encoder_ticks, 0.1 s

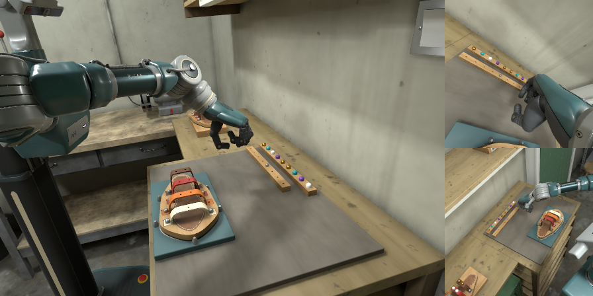R joints 119 52 -115 109 75 -59 55, 579 -162 127, 1 -1 -100, 99 12 1, 6, tips 17 32 106, 18 62 108, 7 44 74, -10 41 66, -21 39 59. Torso joints 614. Base. Camera 559 -780 415, -1 91 -41, 100 -3 -8
3401,2640,739,3283,2903,1376,2675,6,17,32,106,18,62,108,7,44,74,-10,41,66,-21,39,59,614,0,0,2048

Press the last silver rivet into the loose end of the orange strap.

3361,2612,758,3217,2958,1444,2528,7,17,32,106,18,62,107,7,44,73,-10,41,65,-21,39,59,614,0,0,2048
